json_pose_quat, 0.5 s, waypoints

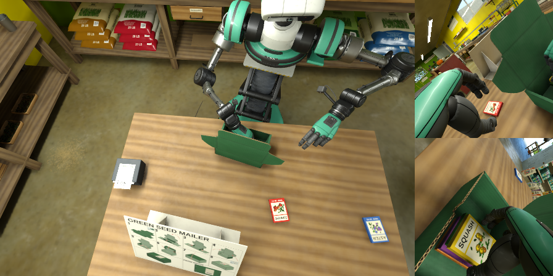R 554 -8 840, 27 -1 -96, 0 100 -1, 80, tips 15 -1 124, 24 94 125, 6 94 125, -10 41 66, -22 39 59. L 533 230 1007, 38 -18 -91, -82 38 -42, 43, tips 15 -18 124, 24 -76 125, 6 -76 125, -10 -40 66, -22 -39 60. Base. Camera 959 0 1778, -37 -17 -91, -35 94 -4
{"right": {"position": [0.554, -0.008, 0.840], "rotation": [0.136, -0.003, 0.991, -0.005], "gripper": 0.080, "thumb": [0.015, -0.001, 0.124], "index": [0.024, 0.094, 0.125], "middle": [0.006, 0.094, 0.125], "ring": [-0.010, 0.041, 0.066], "little": [-0.022, 0.039, 0.059]}, "left": {"position": [0.533, 0.230, 1.007], "rotation": [0.117, -0.524, 0.823, -0.183], "gripper": 0.043, "thumb": [0.015, -0.018, 0.124], "index": [0.024, -0.076, 0.125], "middle": [0.006, -0.076, 0.125], "ring": [-0.010, -0.040, 0.066], "little": [-0.022, -0.039, 0.060]}, "base": [0.000, 0.000, 0.000]}

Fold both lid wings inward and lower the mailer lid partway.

{"right": {"position": [0.552, -0.043, 0.920], "rotation": [0.139, 0.079, 0.987, 0.025], "gripper": 0.056, "thumb": [0.015, 0.012, 0.124], "index": [0.024, 0.081, 0.125], "middle": [0.006, 0.081, 0.125], "ring": [-0.010, 0.040, 0.066], "little": [-0.021, 0.039, 0.059]}, "left": {"thumb": [0.015, -0.018, 0.125], "index": [0.024, -0.075, 0.125], "middle": [0.006, -0.075, 0.125], "little": [-0.021, -0.039, 0.059]}}
